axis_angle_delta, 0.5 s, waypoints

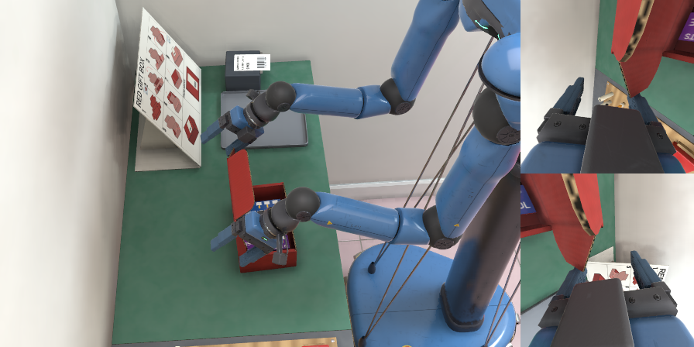R 630 -138 193, 74 5 -67, 66 12 74, 82. L 606 199 193, 74 6 -67, -67 3 -74, 82. Base. Camera 549 1071 1529, -1 -64 -77, -100 5 -3

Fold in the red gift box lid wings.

right position: -3.7 2.9 -0.1; rotation: -0.60 -0.03 0.80 3.0; gripper: 8.2
left position: -3.2 -3.4 -0.1; rotation: 0.64 0.00 -0.77 2.8
base: 0.0 0.0 0.0
